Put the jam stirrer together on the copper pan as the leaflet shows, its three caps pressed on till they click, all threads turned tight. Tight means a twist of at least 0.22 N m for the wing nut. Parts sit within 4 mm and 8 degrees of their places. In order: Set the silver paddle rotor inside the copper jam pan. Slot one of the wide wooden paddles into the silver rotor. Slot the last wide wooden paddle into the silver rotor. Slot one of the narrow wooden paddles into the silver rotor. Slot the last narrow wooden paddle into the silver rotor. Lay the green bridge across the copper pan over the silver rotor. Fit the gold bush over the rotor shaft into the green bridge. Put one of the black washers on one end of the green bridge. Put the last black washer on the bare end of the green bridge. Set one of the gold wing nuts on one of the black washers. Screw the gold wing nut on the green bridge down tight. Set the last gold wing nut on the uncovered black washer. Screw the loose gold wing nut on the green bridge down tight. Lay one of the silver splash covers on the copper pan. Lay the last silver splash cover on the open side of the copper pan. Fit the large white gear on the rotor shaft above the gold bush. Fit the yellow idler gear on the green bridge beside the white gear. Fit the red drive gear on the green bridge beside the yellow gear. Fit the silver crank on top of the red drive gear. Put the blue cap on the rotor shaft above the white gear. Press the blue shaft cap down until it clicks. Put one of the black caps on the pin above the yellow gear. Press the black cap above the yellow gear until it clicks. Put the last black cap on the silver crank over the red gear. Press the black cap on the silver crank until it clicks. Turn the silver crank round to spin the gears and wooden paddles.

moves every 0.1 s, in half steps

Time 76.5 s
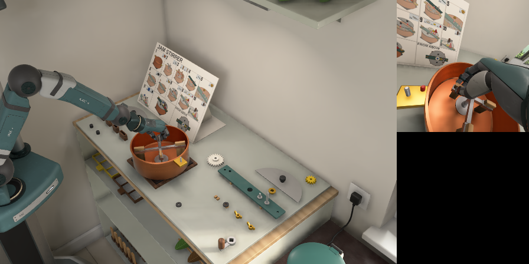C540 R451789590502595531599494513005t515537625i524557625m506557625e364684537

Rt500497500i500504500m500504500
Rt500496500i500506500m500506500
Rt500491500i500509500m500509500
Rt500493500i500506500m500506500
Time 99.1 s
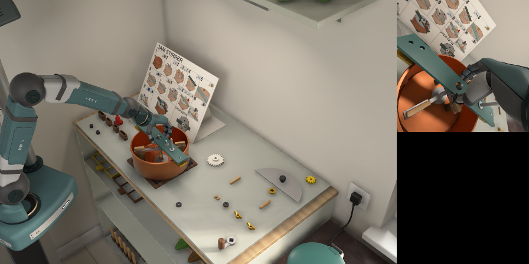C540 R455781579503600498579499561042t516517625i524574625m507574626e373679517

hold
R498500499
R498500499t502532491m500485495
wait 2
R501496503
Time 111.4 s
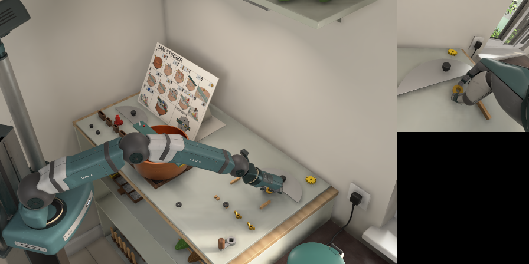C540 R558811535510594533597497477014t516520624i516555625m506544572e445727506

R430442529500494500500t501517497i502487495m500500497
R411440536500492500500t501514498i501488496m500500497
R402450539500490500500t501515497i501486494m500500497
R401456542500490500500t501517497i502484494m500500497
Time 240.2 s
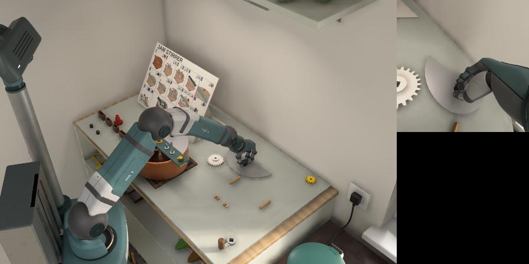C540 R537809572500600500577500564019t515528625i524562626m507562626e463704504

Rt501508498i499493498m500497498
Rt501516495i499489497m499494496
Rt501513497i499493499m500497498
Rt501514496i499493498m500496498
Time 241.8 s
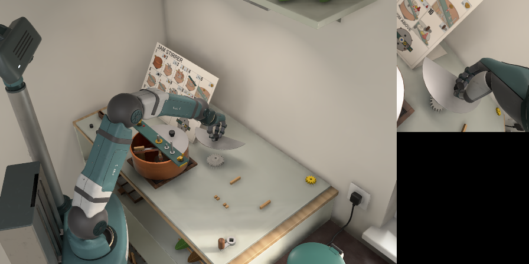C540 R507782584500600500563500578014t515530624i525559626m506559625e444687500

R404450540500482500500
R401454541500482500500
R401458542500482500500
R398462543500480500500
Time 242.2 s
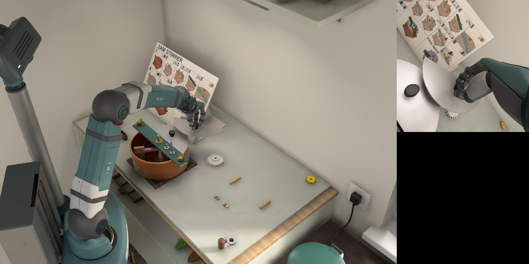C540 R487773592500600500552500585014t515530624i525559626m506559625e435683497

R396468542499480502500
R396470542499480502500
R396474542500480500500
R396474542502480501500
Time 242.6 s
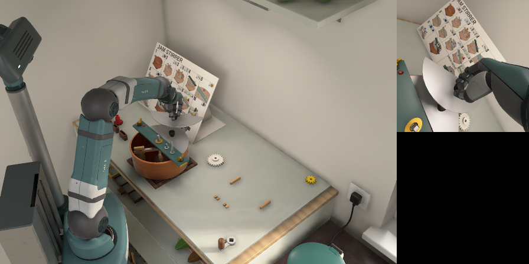C540 R467768600500600500539500592014t515530624i525559626m506559625e428681497

R394474541502480501500t504523492i496486495
R394474541500480500500
R396474542500478500500
R396474542500480500500
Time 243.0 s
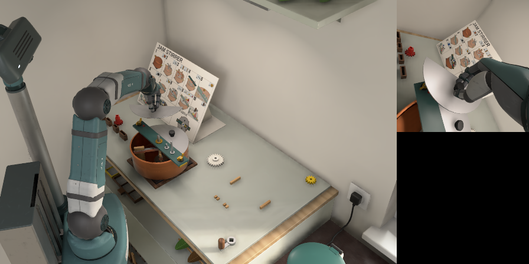C540 R446763608500600500525500597014t515530624i524560626m506559625e422680499

R401476541500482500500
R432484525500488500500
hold
hold
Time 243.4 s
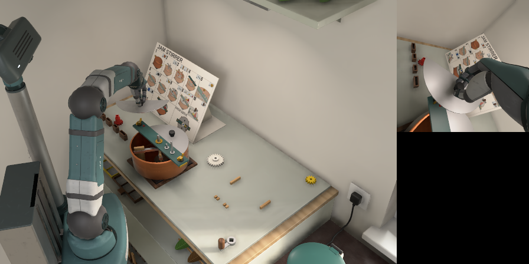C540 R436761613500600500518500598014t515530624i524560626m506559625e419681501

hold
hold
Ri497485494m500491496
B499500498
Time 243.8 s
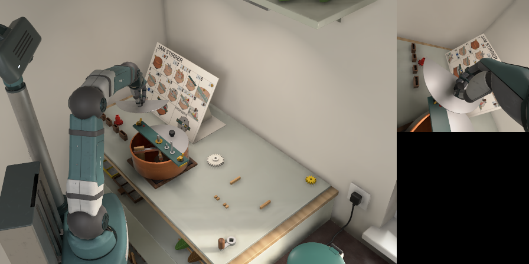C540 R435761613500600500518500598014t515530624i524560626m506559625e419681501

B495500492
B489500483
R498496499500500500500 B483500474
R499496497 B478501465
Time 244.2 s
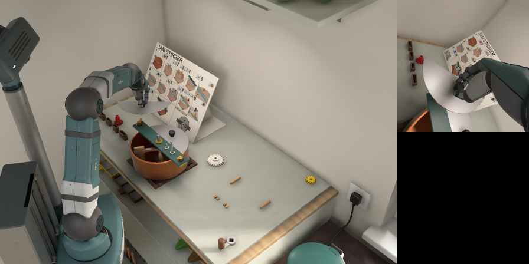C540 R438760610500600500523500597014t515530624i525559626m507559625e417681499

R501498498 B473501456
B467502448
R500498500 B463502442
B458502435
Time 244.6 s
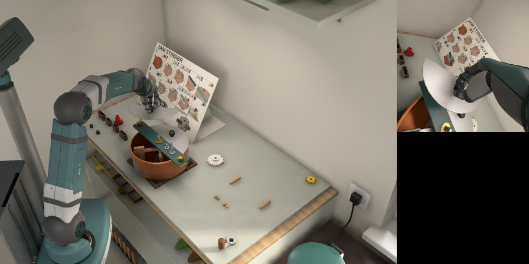C540 R448760600500600500538500593014t515530624i525559626m507559625e410681494

R501498498 B455503430
R501498498500502500500 B451503424
B449504420
B447504417
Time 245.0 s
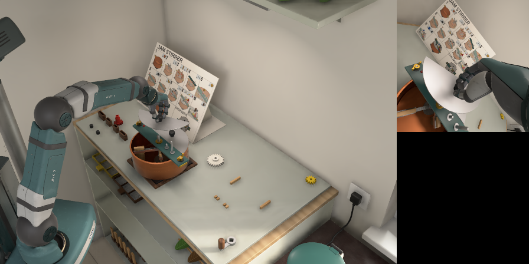C540 R458760584500600500558500582014t515530624i525559626m507559625e398681490

R501498498 B446505414
R501498498t505523492i496484494m499492497 B445505414
B444505414
B445505415
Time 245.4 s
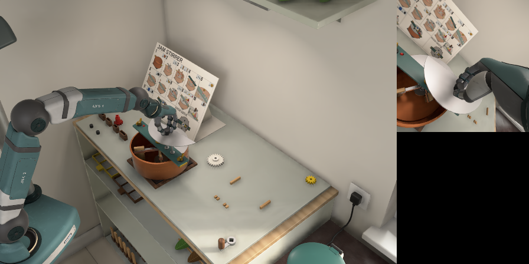C540 R464760563500600500576500565014t516530624i524560626m506559625e383681487

B446505417
B447504419
B449504423
B453504426
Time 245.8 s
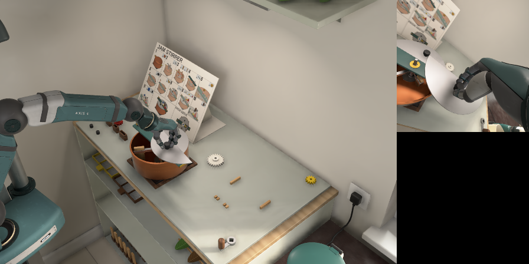C540 R465760544500600500589500546014t517530624i524560626m506559625e368681488

B456504431
R501498498500500500500t502524492 B460503439
R499498502 B464503446
B469502453
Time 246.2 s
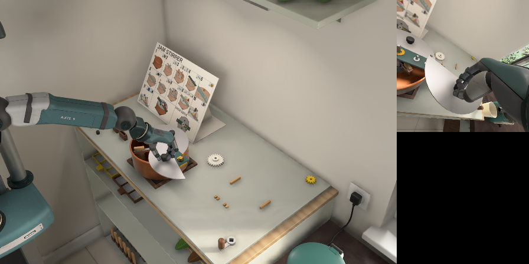C540 R463760529500600500596500529014t516530624i524560626m506559625e357681492

B474502460
R500498500 B480502470
B485501478
R500498500 B491501487
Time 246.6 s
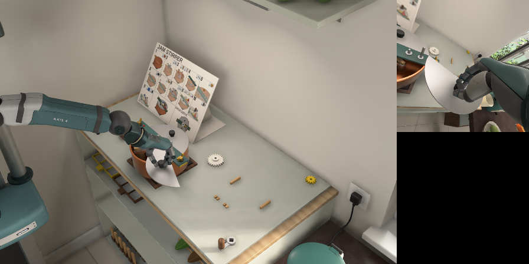C540 R461760523500600500598500522014t516530624i524560626m506559625e352681494

R499498502
hold
Rt502523492i497483493
R500498500
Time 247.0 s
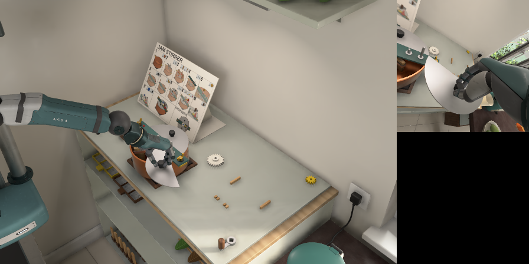C540 R461760523500600500598500521014t516530624i524560626m506559625e351681495

hold
hold
hold
hold
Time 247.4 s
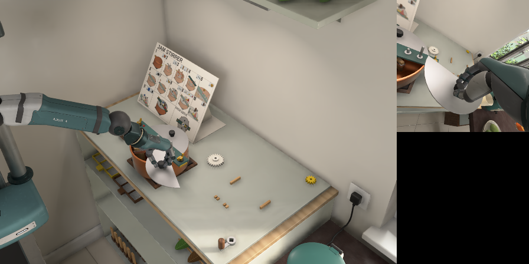C540 R461760522500600500598500521014t516530624i524560626m506559625e351681495

R497500505500498500500 B500500500
R480510533501492498500
R463522566501486498500
R452526586502482496500
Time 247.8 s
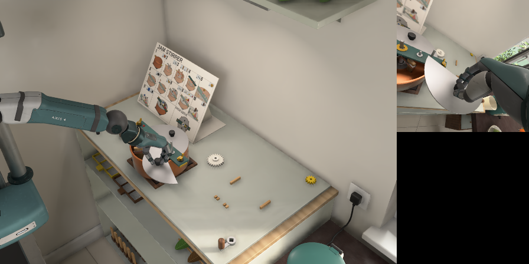C540 R456764531501600500596499527014t516530624i524560626m506559625e350681496

R453528588502482496500t501523492
R453530588502480496500
R450530589502480496500
R449530591501480498500
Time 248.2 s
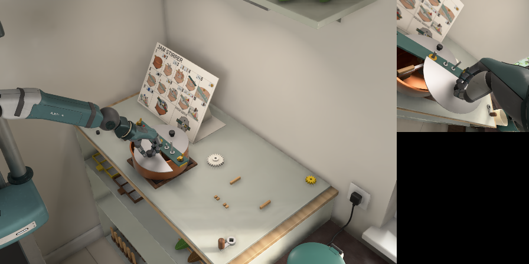C540 R448769546504600501592496538014t514530624i524560626m506559625e347680501

R450528589501482498500
R452528590502482496500
R453526584502482496500
R468516556501488498500
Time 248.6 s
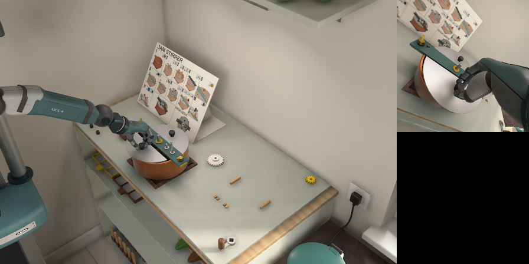C540 R438776565505600503585494552014t514530624i523560626m506559625e347681506

hold
R497498505
hold
hold
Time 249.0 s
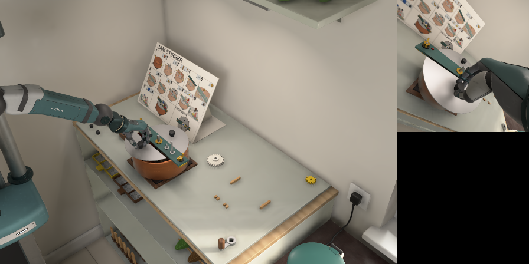C540 R437776567505600503585494552014t514530624i523560626m506559625e347681507

hold
R506516506499500502500
R514532512497498505500
R520528517
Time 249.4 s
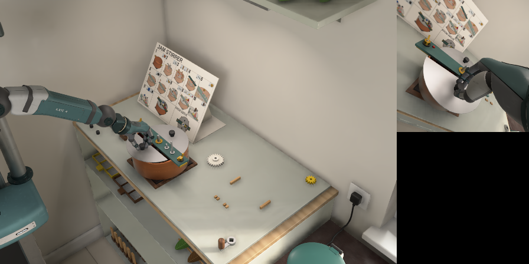C540 R439781568503600501585497553014t514530624i523560626m506559625e350683509

R521510516
R511502508
R504504502
R498506499
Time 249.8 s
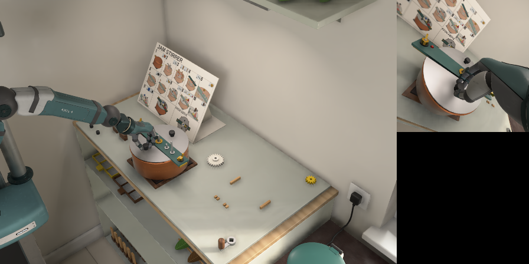C540 R442782570503600501585497553014t514530624i523560626m506559625e353686511

hold
hold
hold
R500500500t503517494i498487495m500494497
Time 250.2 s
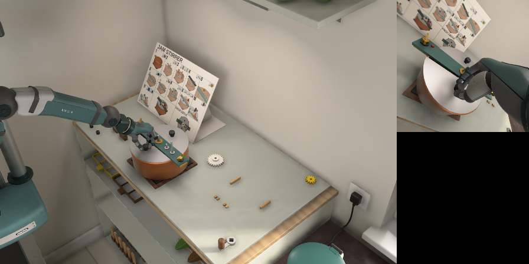C540 R441782570503600502585497553014t514530624i523559626m506559625e353686511

Rt501506498i499496498m500498499
Rt500499500i500501500m500501500
Rt500497500i500504500m500504500
Rt500496500i500505500m500505500
Rt501490500i500513500m500513500
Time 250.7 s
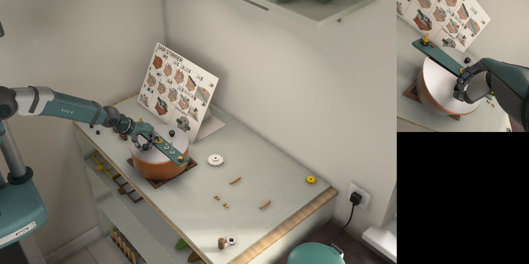C540 R441782570503600502585497553023t514526624i524564626m506563625e353686511

Rt501493500i500511500
R498500499500500500500t501497500i500507500m501507500
hold
Ri500499500
R500494500
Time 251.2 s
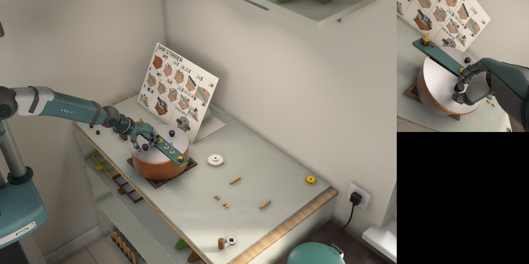C540 R441782570503600502585497553036t515521624i524573626m507573625e353686511

R500464500
R500436500
R500444500
hold
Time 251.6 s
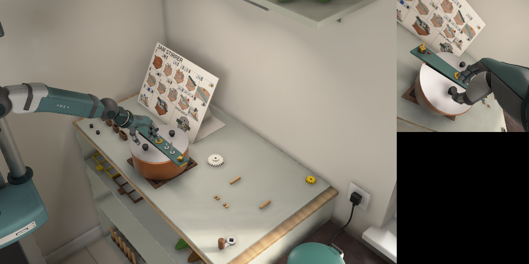C540 R441773570503600502585496553036t515521624i524572626m507572625e350683509

hold
hold
hold
Rt500497501i499505501m499496498
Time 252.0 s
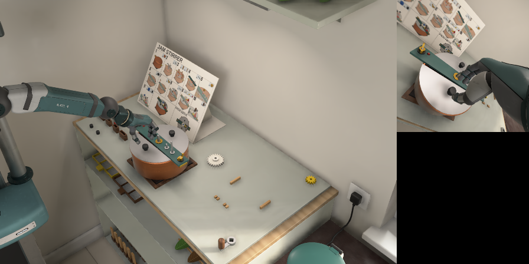C540 R441773570503600502585497553036t515521624i524572626m507572625e349683509

Rt500487502i497516502m498483487
Rt500475501i494527500m499475471
Rt500471498i493527497m500476455
Rt500478497i494519496m501486466
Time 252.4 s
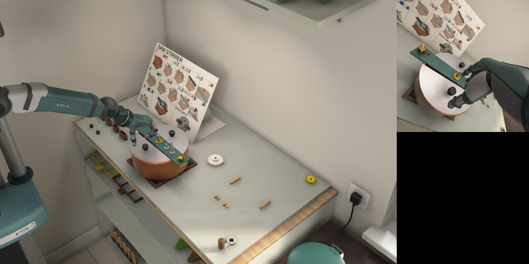C540 R441773570503600502585497553057t515499626i519597627m505547597e349683509

Rm501496481
Rm500499494
Rm500500495
R500496500t501505501i500490502m500501496
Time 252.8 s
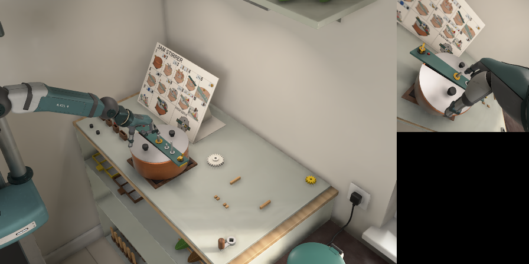C540 R441773570503600502585497553071t515488623i515606624m506543577e349683509

R500482500498500504500t501515501i500483500
R500470500497502505500t500515500i500484498
R500476500497502505500t500513496i500488491
Rt499510490i500488483
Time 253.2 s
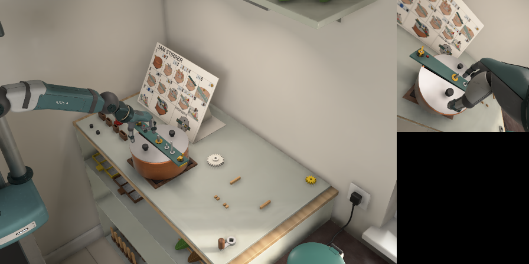C540 R441769570501600501585499552049t516502624i515588623m506544574e349683509

R500498500t501512484i501489486
Ri501491491
Rt501510491i501497498
Rt500504496i501497499
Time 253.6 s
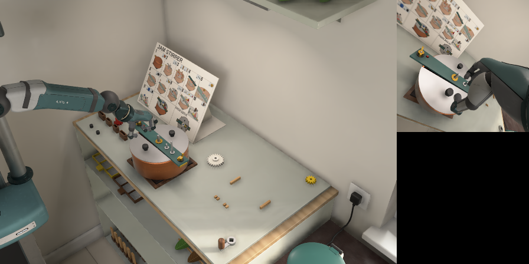C540 R441769570500600500585500552028t517516608i516575608m506544574e349683509

Rt500503498 B502500504
Ri500498499 B507500511
Rt500504499i500496499m500500498 B514500521
Rt500501500i500499500m500499500 B520500530
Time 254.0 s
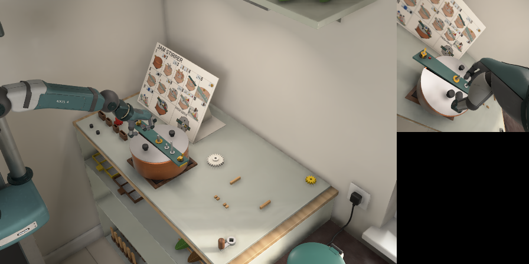C540 R440769572500600500584500555023t517520606i517572607m506544574e350683508

R500500500500500500500t500504499i500496499m500500498 B525501538
Rt500500501i500502501m500500501 B530501547
B535502554
B540502561
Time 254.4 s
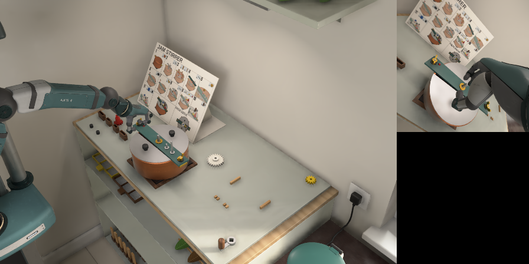C540 R437769580500600500576500565021t516522606i517572607m506544574e356683505

R500500500t500499500 B544503567
B547503572
B550503578
B553504581
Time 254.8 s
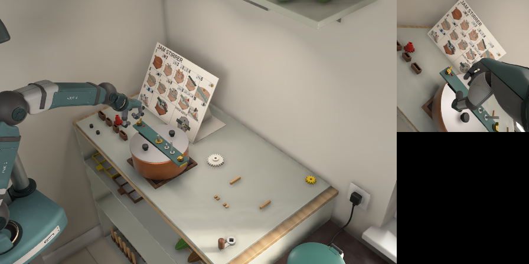C540 R429769590500600500561500579022t516521607i517573608m506544574e365683500

R500500500 B554504586
B555505587
B556505587
B556505585
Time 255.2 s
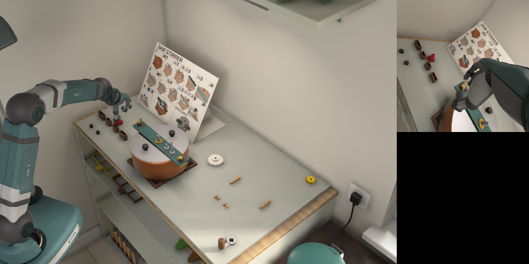C540 R417769601500600500539500592022t516521606i517573608m506544574e377683498

R500500500 B555504583
B553504581
B550504579
B547504576
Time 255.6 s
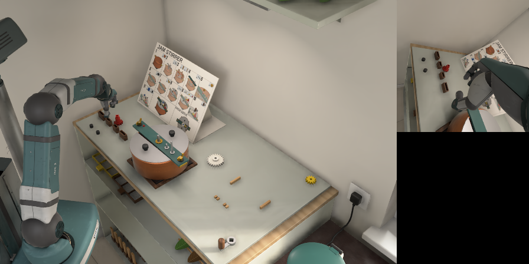C540 R404769608500600500517500599022t516521606i517573608m506544574e389683498

B544504569
R500500500 B541503562
B537503554
B531502547
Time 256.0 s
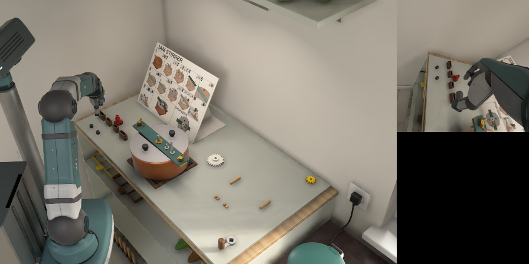C540 R392769611500600500498500600022t516521606i517573608m506544574e399683501

R498500499 B526502539
B520501530
R501500498 B515501522
R503500499 B509501513
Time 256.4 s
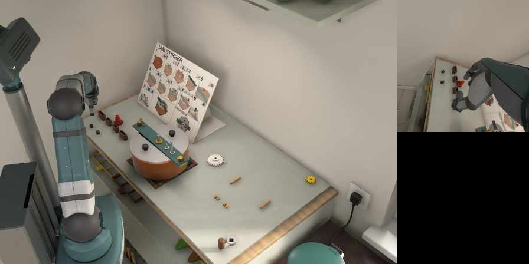C540 R387769612500600500489500599022t516521606i517573608m506544574e403683502

hold
hold
hold
hold
